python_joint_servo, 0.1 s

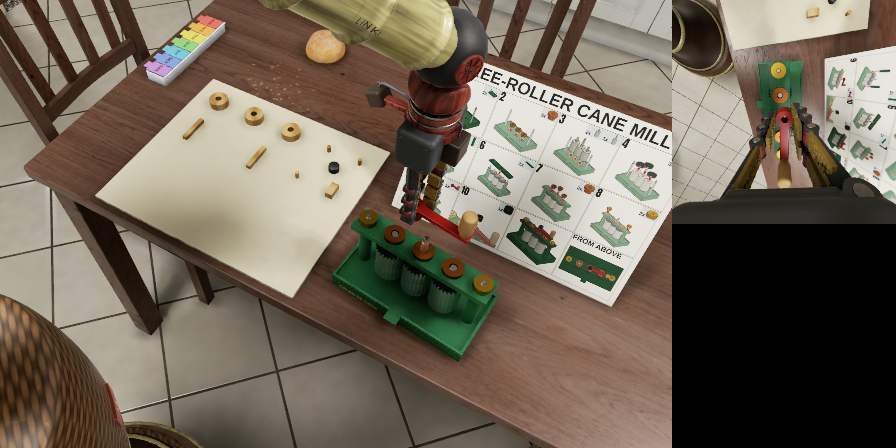R joints -2 28 27 75 1 50 63, 692 31 221, 1 1 -100, 87 49 1, 24. Torso joints 261. Camera 356 -373 898, 26 51 -82, 90 -44 1
arm.servo_j([-0.043, 0.480, 0.478, 1.307, 0.009, 0.865, 1.101])
arm.gripper.move(0.024)
torso.move(0.261)

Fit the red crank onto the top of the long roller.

arm.servo_j([-0.009, 0.495, 0.472, 1.291, 0.008, 0.874, 1.073])
arm.gripper.move(0.017)
